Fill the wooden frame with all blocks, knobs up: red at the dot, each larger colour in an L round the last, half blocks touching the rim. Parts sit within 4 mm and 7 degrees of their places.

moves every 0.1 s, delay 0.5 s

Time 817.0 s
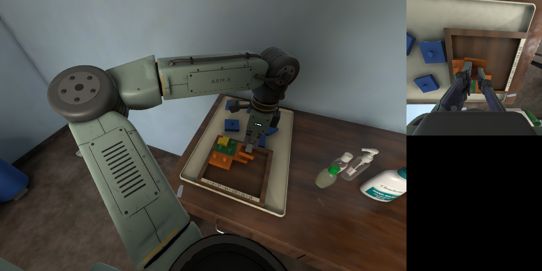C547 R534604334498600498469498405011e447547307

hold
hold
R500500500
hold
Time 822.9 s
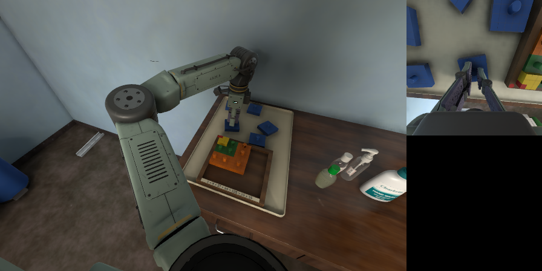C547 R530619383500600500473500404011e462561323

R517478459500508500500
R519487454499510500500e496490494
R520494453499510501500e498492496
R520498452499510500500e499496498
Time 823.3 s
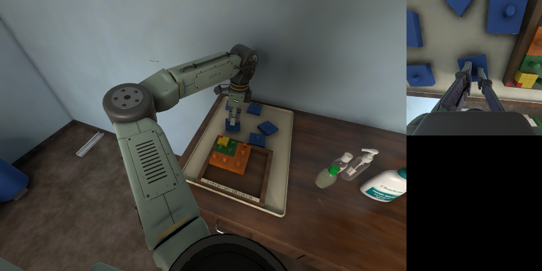C547 R531614380500600500471500404011e461556322

R519501455499509500500e500497499
R516503461499508500500e502499501
R513506470499506500500e503500502
R508509481499504500500
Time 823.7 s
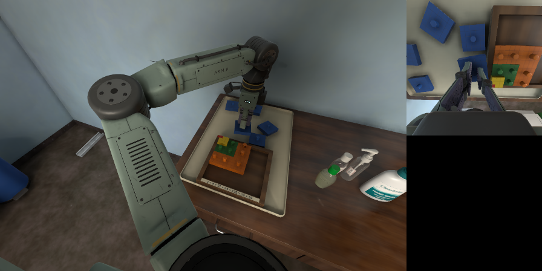C547 R539606361500600501459501409011e459551319

R504509491
R502507497
R501504500
R500502500
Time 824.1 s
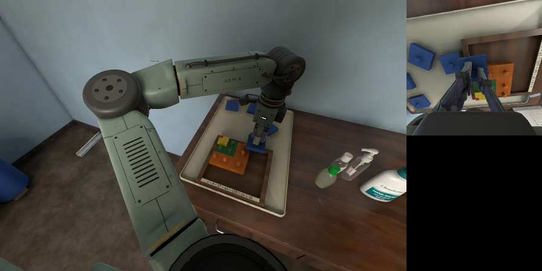C547 R547607343499600501447501415011e460550319

hold
hold
hold
R500502501
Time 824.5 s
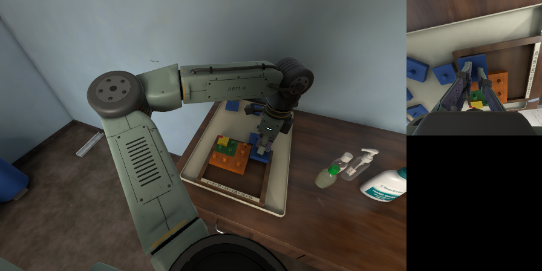C547 R548610339499600500445500416011e460552320

R499505502500500499500
R499506502
R498506501
R499507501
R500508501
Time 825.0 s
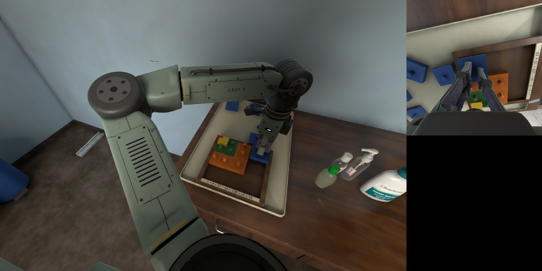C547 R548611339499600500445500416011e460552320

R500507501
R500505500
R500503500
hold
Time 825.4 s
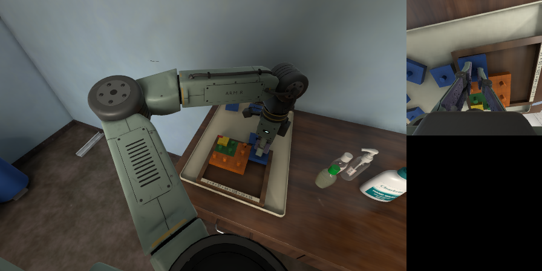C547 R548614340500600500445500416011e459554320

hold
R500501500500500500510
R500501500500500500506
hold
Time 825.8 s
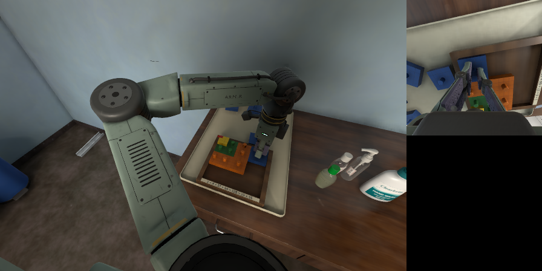C547 R548616340500600500445500416011e459555320

hold
R500496500e502494499
R500489500
R500485502
R501486505
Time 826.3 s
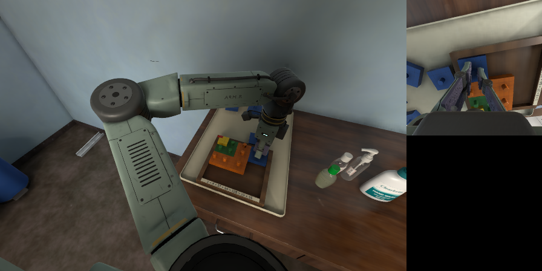C547 R548616340500600500445500416017e459556320

R503490513500500500506
R506495526
R507499535e516501509
R508502538e518501510
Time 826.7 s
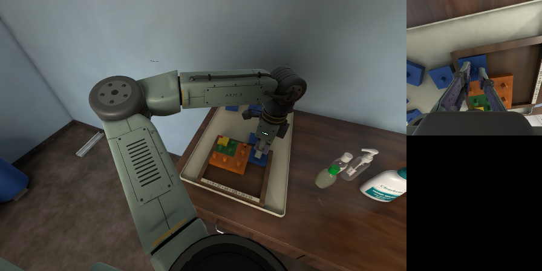C547 R548613340500600500445500416017e460553320

R507503532e516503509
R505505522
R503506513
R501506506
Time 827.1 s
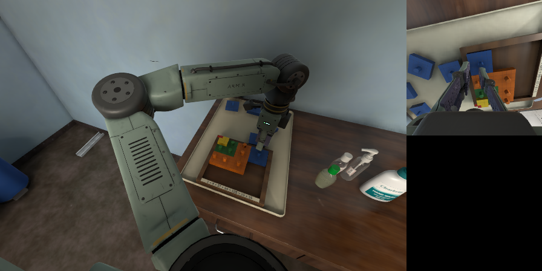C547 R550609348500600500445500416023e464553322

R500504501
hold
R500501500
hold
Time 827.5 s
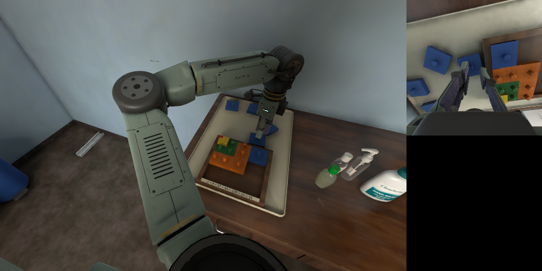C547 R552611360500600500445500416023e469555325

hold
hold
R499507500500499500500
R499513501
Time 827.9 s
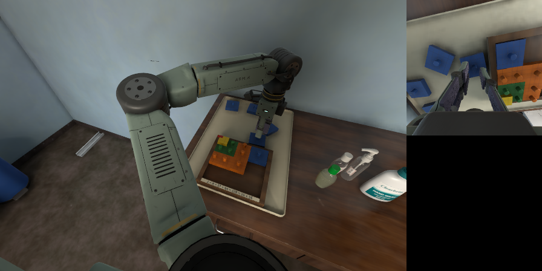C547 R552612361500600500445500416023e469555325

R499514501
R500511500500500500485
R500507500
hold
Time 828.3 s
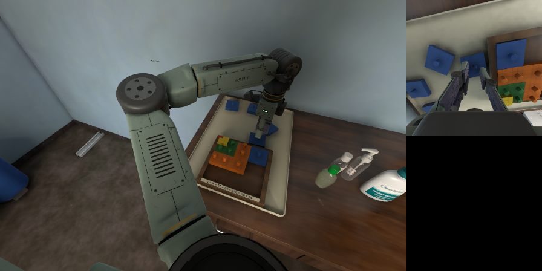C547 R552614361500600500446500416023e469556326

hold
R500500500
hold
R500500500500500500496
